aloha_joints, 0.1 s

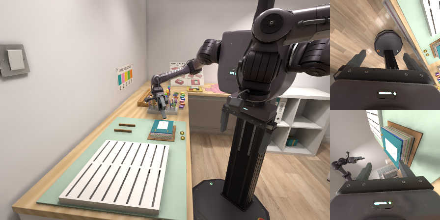R joints -58 49 43 100 -76 47 -85, 263 -361 101, 39 86 -33, -26 -24 -93, 78. L joints 121 45 -115 117 -75 28 159, 397 161 222, -15 -10 -98, -1 -99 10, 110. Torso joints 719. Base. Camera 839 348 465, -59 -72 -36, -78 63 3
[2.117, 0.782, -2.016, 2.035, -1.318, 0.494, 2.770, 1.00, -1.004, 0.847, 0.757, 1.738, -1.322, 0.814, -1.490, 0.71, 0.719, 0.000, 0.000, 0.000]

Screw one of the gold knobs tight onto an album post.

[2.120, 0.781, -2.012, 2.034, -1.321, 0.499, 2.769, 1.00, -1.007, 0.845, 0.767, 1.744, -1.326, 0.814, -1.485, 0.71, 0.719, 0.000, 0.000, 0.000]
